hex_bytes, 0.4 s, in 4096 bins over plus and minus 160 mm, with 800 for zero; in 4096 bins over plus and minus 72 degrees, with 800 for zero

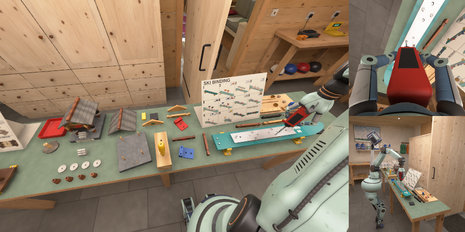R 580 466 351, -3 100 -2, -12 2 99, 33, tips 0 -28 145, 19 19 144, -15 12 144. Base. Head -9 52. Camera 678, 0 78 62, 100 0 0

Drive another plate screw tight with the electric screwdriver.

8007FF815800800807DED800800800800800800800800800800800800800800
